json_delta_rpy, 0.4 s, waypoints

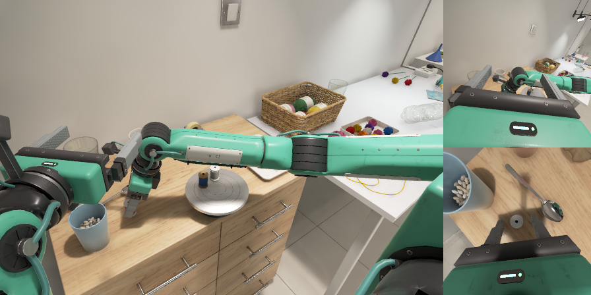R 649 275 42, 18 34 -92, 89 -46 0, 62. L 511 334 346, 74 -67 -7, -67 -74 1, 110. Camera 124 394 588, 64 -50 -58, -59 -81 5

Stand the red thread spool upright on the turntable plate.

{"right": {"position": {"x": 3.6, "y": 4.7, "z": -16.0}, "rotation": {"roll": -0.1, "pitch": -0.2, "yaw": -0.1}}, "left": {"position": {"x": -0.1, "y": -0.8, "z": 0.2}, "rotation": {"roll": 0.1, "pitch": -0.1, "yaw": 0.0}}}
